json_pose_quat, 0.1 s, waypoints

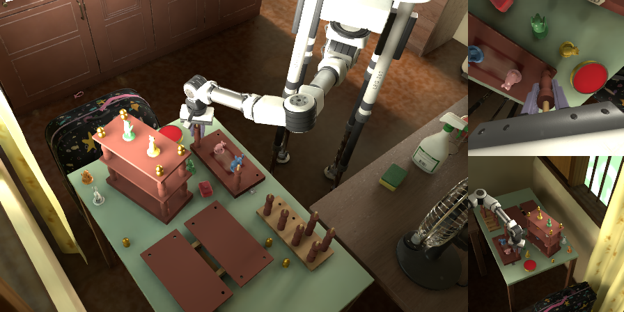R 528 -409 96, 0 0 -100, 25 -97 0, 24. Base. Camera 1466 -3 1276, -59 -17 -79, -33 94 5
{"arm": {"position": [0.528, -0.409, 0.096], "rotation": [0.000, -0.992, -0.124, 0.000], "gripper": 0.024}, "base": [0.000, 0.000, 0.000]}

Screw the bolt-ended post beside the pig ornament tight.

{"arm": {"position": [0.530, -0.409, 0.097], "rotation": [-0.002, -0.943, 0.332, 0.000], "gripper": 0.000}}
